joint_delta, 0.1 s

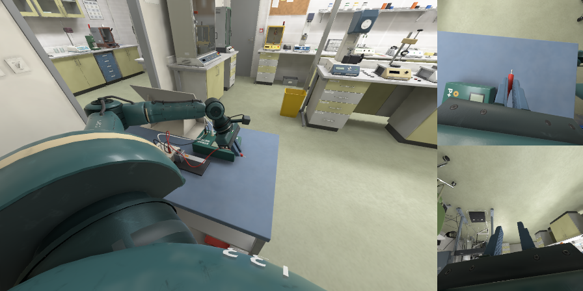R joints -25 116 28 120 -108 76 -90, 464 -415 289, 46 -42 -78, 67 75 0, 32. L joints 55 79 -61 111 91 -62 138, 449 322 136, 30 -34 -89, -92 -36 -17, 11. Torso joints 449. Base. Head 46 40. Camera 88 61 537, 53 55 -64, 72 -69 0

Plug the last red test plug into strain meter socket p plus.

L578462477473457399466490
